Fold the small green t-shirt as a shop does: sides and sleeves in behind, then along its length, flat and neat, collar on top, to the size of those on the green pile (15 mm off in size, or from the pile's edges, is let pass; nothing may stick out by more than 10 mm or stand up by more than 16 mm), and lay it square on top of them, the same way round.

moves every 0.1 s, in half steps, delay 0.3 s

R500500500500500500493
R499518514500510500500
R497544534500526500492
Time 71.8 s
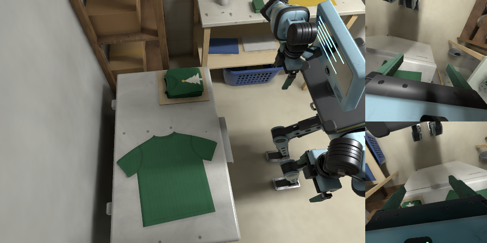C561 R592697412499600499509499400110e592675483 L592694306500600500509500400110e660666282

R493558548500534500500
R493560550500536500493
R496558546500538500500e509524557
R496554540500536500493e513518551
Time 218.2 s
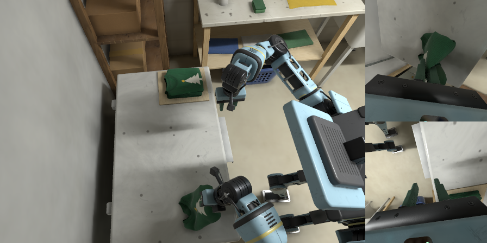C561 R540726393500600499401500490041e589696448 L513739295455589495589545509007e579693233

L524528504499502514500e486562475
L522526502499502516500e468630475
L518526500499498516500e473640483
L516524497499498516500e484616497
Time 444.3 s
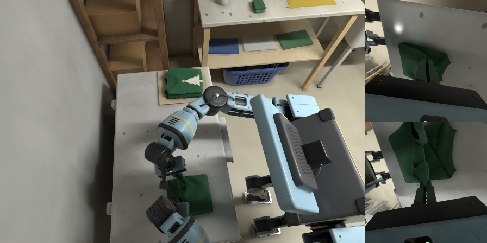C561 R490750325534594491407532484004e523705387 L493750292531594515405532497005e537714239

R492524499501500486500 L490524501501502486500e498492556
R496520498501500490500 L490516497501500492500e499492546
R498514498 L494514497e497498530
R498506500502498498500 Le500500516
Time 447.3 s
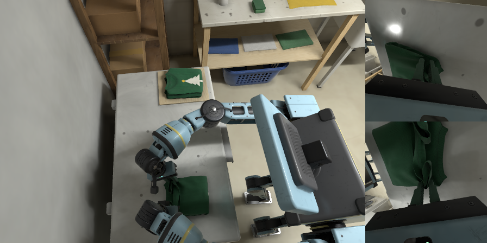C561 R483760324534594492407533484014e522712380 L485760291532593515406533498014e536710247

R478500498497502524500e507480525 L478498498500500522500
R480496498498502520500 L480496498498500520500
R482490498498500516500 L482492500498500518500
R488480501499500510500 L488480499499500510500e506482497
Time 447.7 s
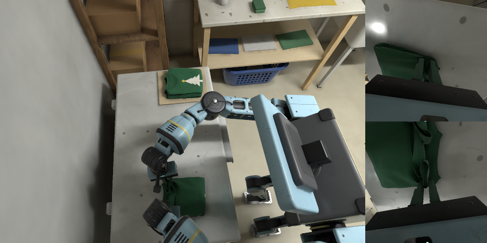C561 R478760323514598490402512483014e522708386 L480761290512598513401512497014e538707240

R496470502 L496470498e506476505
R506466501 L506466501e506480501
R514470499 L514470501
R510480501 L510480501
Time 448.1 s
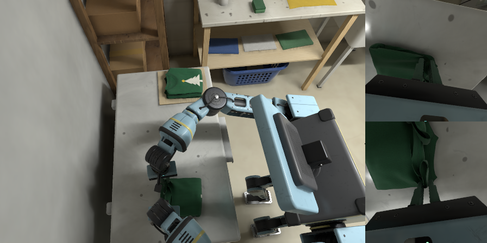C561 R474758323502599488401500483014e523705389 L477758290500599512400500497014e539704238

R504494500
hold
hold
hold
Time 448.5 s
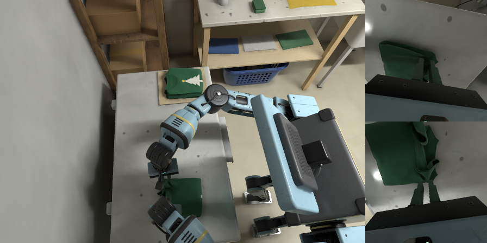C561 R476752323502599488401500484014e524702390 L478752290499599512400500497014e540701237

hold
hold
R502500500
hold
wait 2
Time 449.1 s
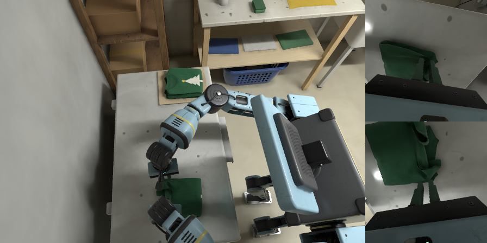C561 R476752323502599488401500483014e524702390 L478752290500599512400500497014e540701238

L502506498
L504512498500500502500
L504516496
L504516496
L504518496
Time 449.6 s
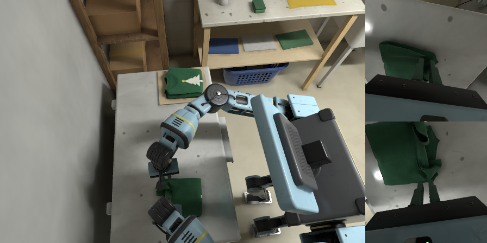C561 R476752323502599488401500483014e524702390 L479753290500599512400500497014e540701237

L504518498
L506518499
L506518499
L506516497
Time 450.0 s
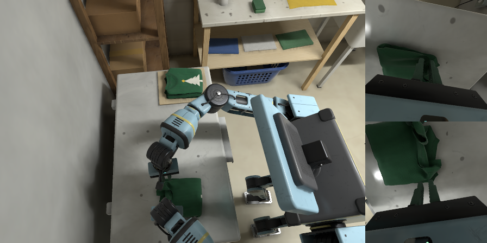C561 R476752323502599488401500483014e524702390 L480757289499599512400499497014e540702235

L506516499
L506516499
L504514498500498500512e503500494
L504508498e502494498
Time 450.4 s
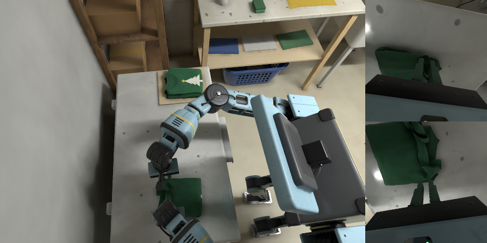C561 R476752323502599488401500483014e524702390 L481761289499599512400499497014e541704233

hold
hold
L500500500500500500512
hold
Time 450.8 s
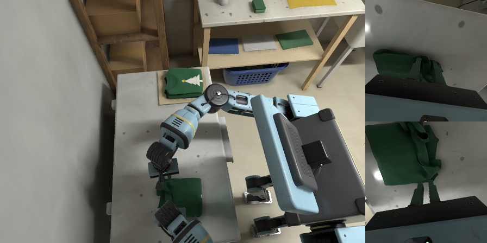C561 R476752323502599488401500483014e524702390 L482763289499599512400499496026e541704232

L498498500500500500508
L498492500
L498484500
L498472500
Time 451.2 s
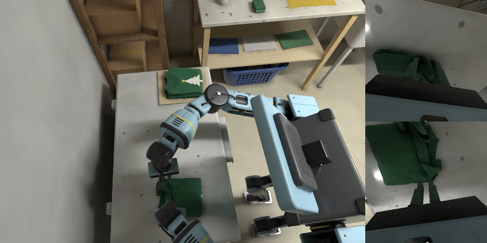C561 R476752323502599488401500483014e524702390 L482763289499599512400499496046e541704232

L498462500
L500456502
L500454500
L500458500
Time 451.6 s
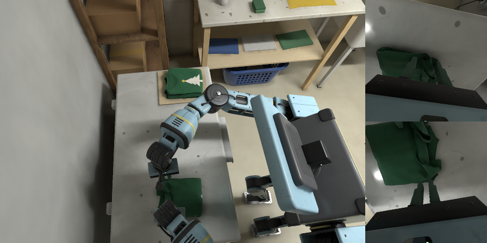C561 R476752323502599488401500483014e524702390 L481758289499599512400499496046e541703233

L500464500
L500480500
L500494500
hold
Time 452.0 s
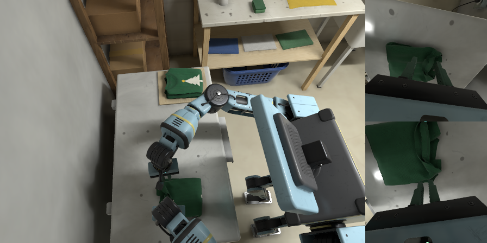C561 R476752323502599488401500483014e524702390 L481749289499599512400499496046e542699234

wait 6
R499498506502500502500 L506500503502490502503e507488493
R501498514504502502497 L511500507502480504507
R502496518504504500500 L513498507501476506500
R502496518506502501500 L513500507501476506503
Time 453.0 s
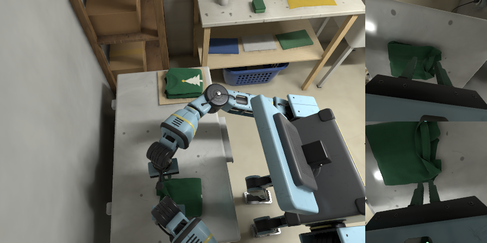C561 R476752323502599488401500483014e524702390 L481747289499599512400499496046e542698234

R502496516506502501500 L513502507503476506500
R502498516506504501500 L513502507503474506504
R504498521506504501500 L513500509501472506500
R504498521506502501503 L513500511501474506503e511482495
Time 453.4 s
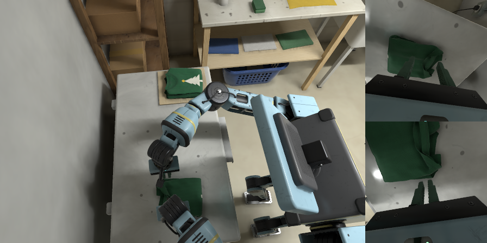C561 R476751327500600492401499485011e525700392 L484747291492599512403495477056e545695230

R504498521506504501500 L513502509503474506500e511480495
R506498517506504501495 L513502509503472506504
R506500517504502500500 L513502509503472506500
R506500517504502498500 L513504509501472506503
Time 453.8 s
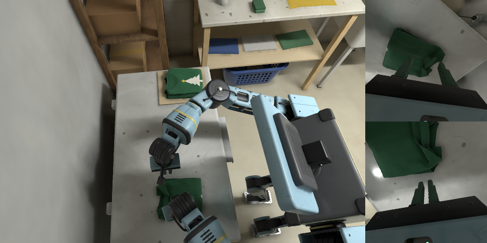C561 R477751331500600496401499487014e525699394 L487747293485598512409490460063e547692229

R508500517 L513504511501472506500e502496502
R510502515500500500500 L513504511503472506504e498506498
R508502515 L513502509503472506500e496508498
R511502513500500500503 L513502511503472506503e496508500
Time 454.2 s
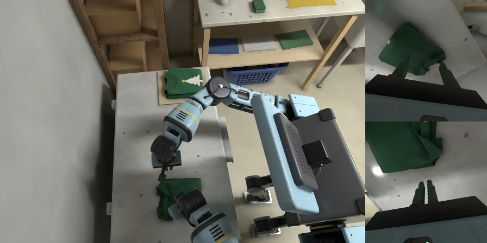C561 R478750335500600500401500490008e526698396 L490748295477597509420487441070e549688228

R511502513500500500503 L513504511503470506500e495502510
R511502513500500500495 L513506511501470506504
R511502511 L513504511503472506500e497498510
R511504509 L513506511505474507503e494510503
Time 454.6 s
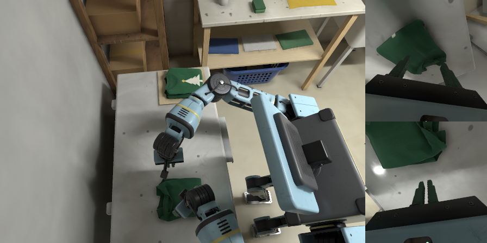C561 R480751338499600500401499490011e527698401 L493749297470595506436485425077e548690228

L513508511507474507500e494510501
L510508515509476509504
L510510515511476509500
L511512513513476507503
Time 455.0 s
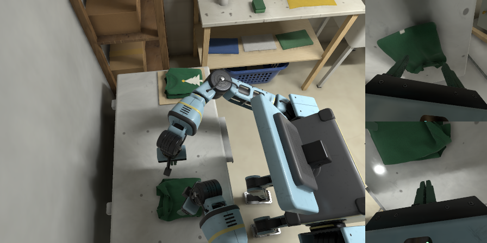C561 R483751341499600500401499490003e528698404 L495750300465594501455484412084e547690230

L511514513511478507500
R500500500 L511516513511478507503
L508516515511478507500
L508516515509478507504e497496514
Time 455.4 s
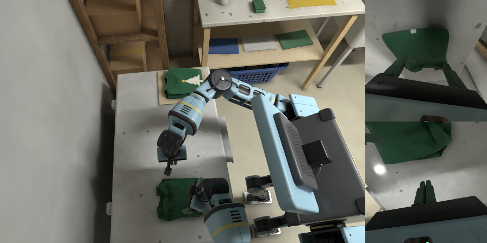C561 R483752341499600500401499490003e528697404 L498752303458591501474489404091e547690231

L509516513509480507500
L509516511509482507500
L503522506506488505500
L502526502
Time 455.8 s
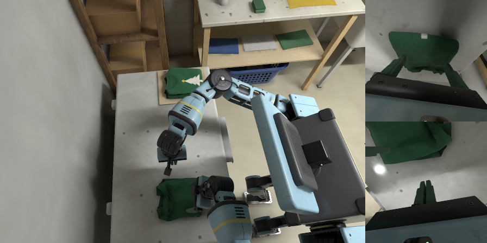C561 R483752341499600500401499490003e528698404 L500756306453588501491496400098e546691233

L500526500
L500522500
L500516500
L500512500
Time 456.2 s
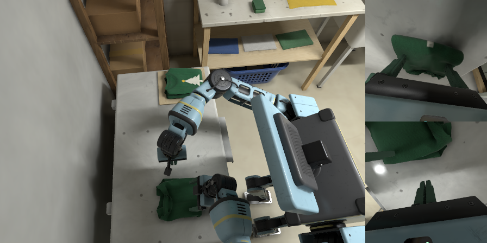C561 R483752341499600500401499490003e528698404 L501760307450586500500500400098e544692235

L500510500
L500508500
hold
hold
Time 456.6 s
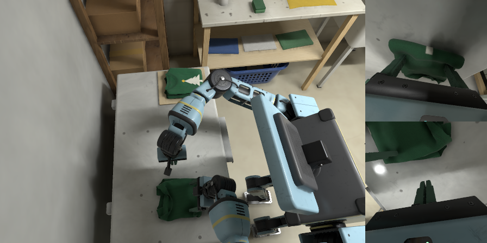C561 R483751341499600500401499490003e528697404 L501764307450586500500500400098e543694235

L500504498500508500500e503500490
L503504494500518500500e508498479
L503504492500522500500
L501504492500524498500
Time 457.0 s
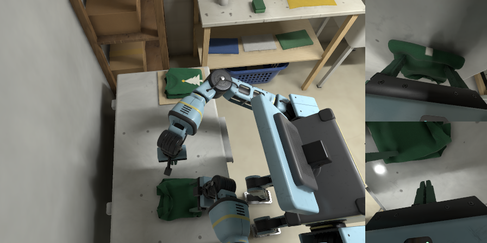C561 R483751341499600500401499490003e528698404 L501765307449586500499500400098e543695235

L501504492500524498500
L501502492500526500500
L501502492500526500500
L501504492500526500500
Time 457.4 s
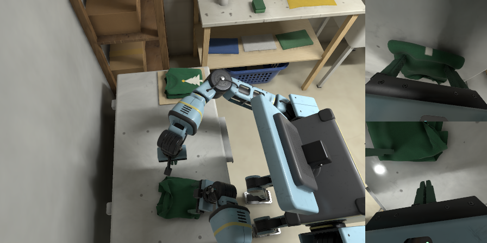C561 R483751341499600500401499490003e528698405 L501765306450586508483500401098e545695230

L499504492500526500500
L499502492500528500500e511508473
L499502492500528500500e513504473
L499504492500528500500e510508477
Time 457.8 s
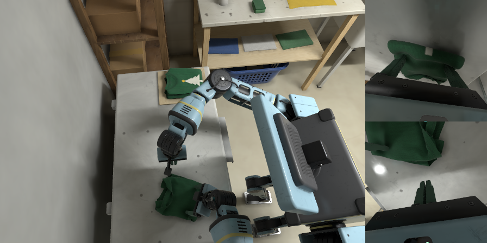C561 R483751341499600500401499490003e528698405 L501765304453586518464500407098e547697224

L497504492500530500500
R500500500 L497502492500530498500
R502502498 L497502494500528498500
R504502496 L495502493500528500500
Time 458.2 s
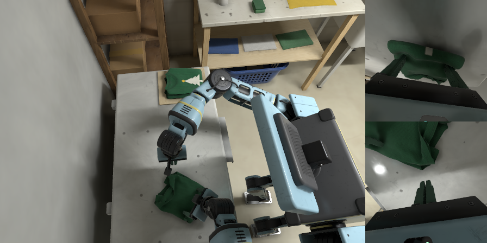C561 R483751341499600500401499490003e528697405 L501765303458586529443499418098e550699217

R505504494 L495502493500530500500
R505504492 L495502493500528500500
R505504492 L494504495500528500500
R505504494 L494502495500528500500
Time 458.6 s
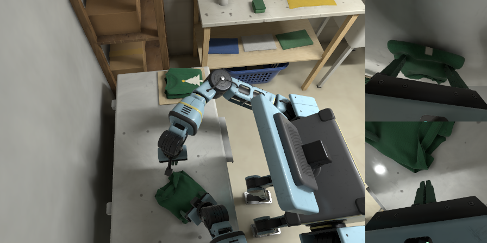C561 R484752340499600500401499490003e528697405 L500765301465586536429500430098e551701213

R507504495 L494502495500528500500e501512494
R507504493 L494504495500528500500
R507504493 L494502497498528500500
R507504493 L494502497498526500500
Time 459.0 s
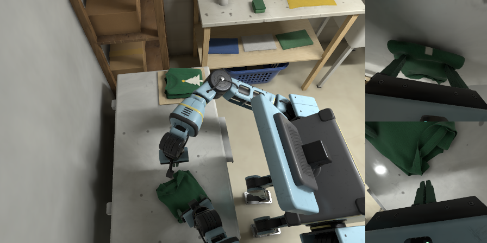C561 R485753339499600500400499490003e528698404 L499765300473586543416500446098e552705211

R505504492 L492504497500526500500
R505504492 L492502497500526502500
R505504492 L494502499500524500500
R507504495 L494502501500524500500
